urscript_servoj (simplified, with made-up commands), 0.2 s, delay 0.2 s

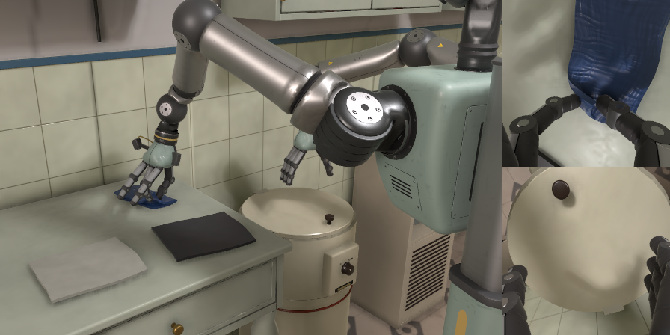R joints 107 -7 -128 60 -62 33 70, 624 20 850, 0 0 -100, 0 100 0, 126, tips 0 -75 145, 23 74 147, 0 74 147, -23 74 147. L joints -50 144 16 87 -55 22 -105, 565 500 878, -1 25 -97, 59 -78 -21, 15, tips 0 20 143, 23 -95 135, 0 -13 144, -23 -98 133. Torso joints 649. Camera -634 701 1393, 87 -34 -34, -37 -93 0
right: servoj([1.8601, -0.1291, -2.2262, 1.0463, -1.0857, 0.5828, 1.2240])
right: rq_move(0)
right: set_thumb([0.000, -0.075, 0.145])
right: set_index([0.023, 0.074, 0.147])
right: set_middle([0.000, 0.074, 0.147])
right: set_ring([-0.023, 0.074, 0.147])
left: servoj([-0.8773, 2.5096, 0.2840, 1.5181, -0.9580, 0.3867, -1.8337])
left: rq_move(224)
left: set_thumb([0.000, 0.020, 0.143])
left: set_index([0.023, -0.095, 0.135])
left: set_middle([0.000, -0.013, 0.144])
left: set_ring([-0.023, -0.098, 0.133])
set_torso([0.649])

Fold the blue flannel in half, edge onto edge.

right: servoj([1.8623, -0.1287, -2.2249, 1.0479, -1.0871, 0.5832, 1.2247])
left: servoj([-0.9582, 2.5567, 0.3708, 1.4450, -1.1107, 0.3745, -1.8633])
left: rq_move(194)
left: set_thumb([0.000, 0.025, 0.145])
left: set_index([0.023, -0.102, 0.129])
left: set_middle([0.000, -0.022, 0.147])
left: set_ring([-0.023, -0.103, 0.129])
